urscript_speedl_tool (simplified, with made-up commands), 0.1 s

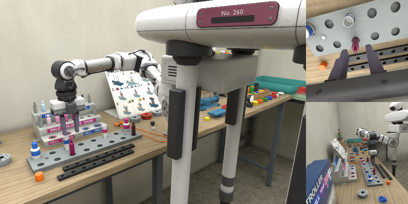R -306 332 766, 0 100 0, 78 0 63, 34. Base. Camera 1292, 0 28 96, 100 0 0

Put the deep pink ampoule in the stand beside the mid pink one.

speedl(in_tool([-0.014, -0.003, 0.009, 0.00, 0.00, 0.00]), a=5)
rq_move(176)
set_base([0.000, 0.000, 0.00])
